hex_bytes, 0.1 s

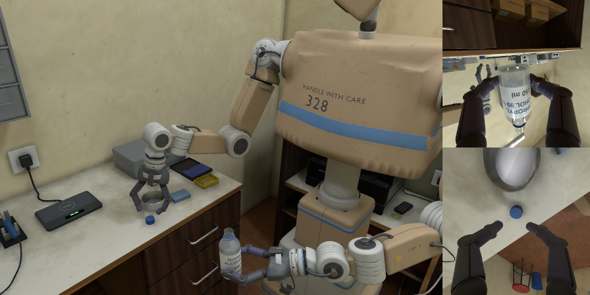R -216 595 788, -16 98 -9, 99 15 -6, 41, tips 0 -32 146, 0 25 146. L 17 587 561, -95 23 19, -20 -5 -98, 38, tips 0 25 144, 0 -29 146. Camera 1431, 0 44 90, 100 0 0

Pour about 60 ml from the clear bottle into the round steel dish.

78E8587BD89C7409965FD800800800800800800800800800800800800D17800800800800800800
